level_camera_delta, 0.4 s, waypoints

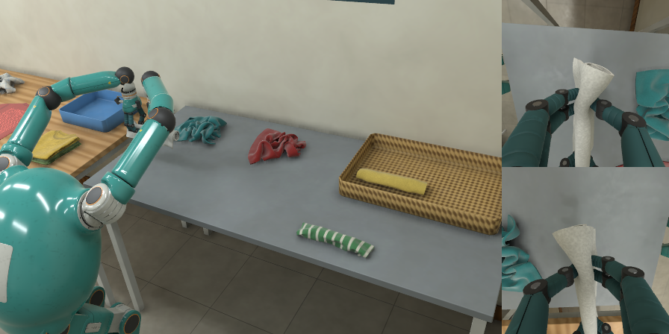R -453 996 1750, -1 100 0, -50 0 -86, 9, tips 0 -14 145, 12 12 146, -12 13 146. L -566 997 1814, 0 100 1, 50 0 87, 7, tips 0 12 144, 12 -13 146, -12 -13 146. Base. Camera 1153, -5 56 82, 100 10 0

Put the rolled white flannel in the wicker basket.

R500500500500500500491t500507497i500495498m500495498 L500500500500500500493t500494498i500506498m500505498 B501491500
